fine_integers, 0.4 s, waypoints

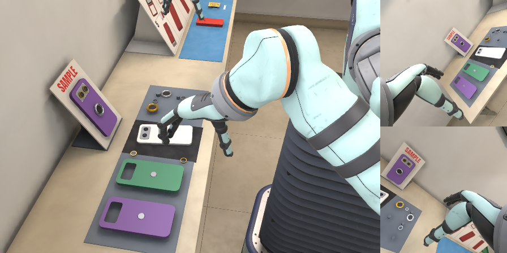R 514 27 270, 0 0 -100, 100 0 0, 81, tips 13 -10 103, 18 89 104, 3 89 105. L 322 459 280, 0 0 -100, -100 0 0, 81, tips 13 10 103, 18 -89 104, 3 -89 105. Camera 209 797 660, 25 -67 -70, -94 -35 0
51407,2709,27013,-22202,-22220,29,8060,1259,-1023,10334,1784,8896,10429,337,8945,10527,32210,45943,27981,22201,-22217,-4,8060,1268,1030,10332,1783,-8899,10427,343,-8949,10526

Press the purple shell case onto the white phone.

51395,2742,27014,-22202,-22220,29,8060,1259,-1023,10334,1784,8896,10429,337,8945,10527,32182,45889,27993,22201,-22217,-4,7305,1268,1030,10332,1383,-8899,10427,343,-5242,9325
